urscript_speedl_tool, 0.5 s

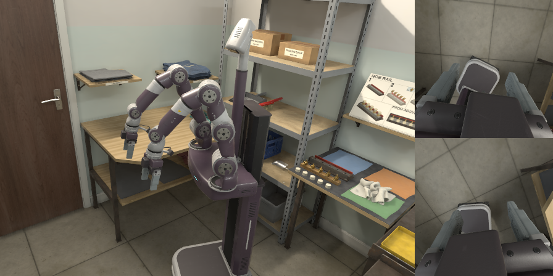R -362 746 1343, -18 98 -7, -39 -1 92, 81. L -208 744 1082, -16 98 -12, -55 1 83, 83. Base. Camera 1744, 3 43 90, 100 -6 0

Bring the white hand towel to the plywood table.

speedl(in_tool([0.009, -0.027, 0.032, 0.04, -0.05, -0.06]), a=5) # right
rq_move(36) # right
speedl(in_tool([-0.021, 0.115, 0.024, -0.06, -0.04, 0.24]), a=5) # left
rq_move(37) # left
set_base([0.000, 0.000, 0.000])
